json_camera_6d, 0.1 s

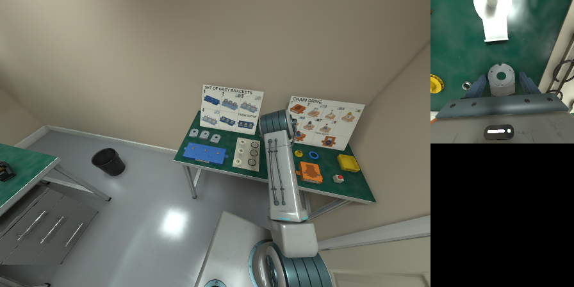R 385 61 940, 0 65 76, -100 -2 1, 74. Base. Camera 769, 0 -65 -76
{"arm": {"position": [0.385, 0.061, 0.940], "rotation": [-0.022, 0.760, -0.649, -1.000, -0.019, 0.011], "gripper": 0.074}, "base": [0.000, 0.000, 0.000]}

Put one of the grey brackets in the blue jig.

{"arm": {"position": [0.385, 0.061, 0.940], "rotation": [-0.022, 0.760, -0.649, -1.000, -0.019, 0.011], "gripper": 0.054}, "base": [0.000, 0.000, 0.000]}
